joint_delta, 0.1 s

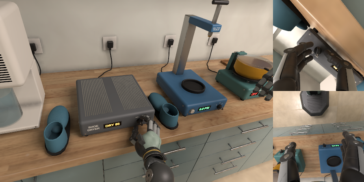R joints 133 8 -93 118 -70 39 116, 334 44 235, 0 0 -100, 0 100 0, 126, tips 0 -75 145, 23 74 147, 0 74 147, -23 74 147. L joints -13 9 62 113 -70 -3 -22, 461 492 46, 97 -15 -17, 0 77 -63, 33, tips 0 24 145, 23 -22 146, 0 -27 146, -23 -22 146. Torso joints 742. Camera 48 692 525, 76 -31 -57, -32 -94 8

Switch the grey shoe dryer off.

R501500501501500500501500 L451500520535506538527514t500509500i500490500m500492500r500490500
